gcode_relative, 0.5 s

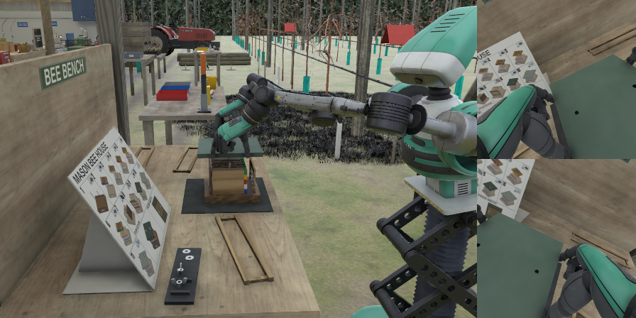R 703 -178 166, 1 24 -97, 100 -4 0, 64, tips 10 -8 123, 15 99 126, 6 43 75, -10 40 66, -21 39 60. L 705 14 166, 1 -25 -97, -100 -2 0, 64, tips 11 9 123, 15 -98 126, 6 -44 74, -10 -40 66, -22 -39 60. Base. Camera 766 1255 547, -7 -95 -30, -100 7 0

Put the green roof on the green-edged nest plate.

T1 G91 G1 X3.1 Y0.9 Z-17.5 A0.3 B-0.4 C0.8 S49.3
T2 G91 G1 X1.3 Y1.1 Z-16.3 A0.3 B-0.7 C0.9 S49.6
T2 M100 (index) 0.9 -0.9 -0.1
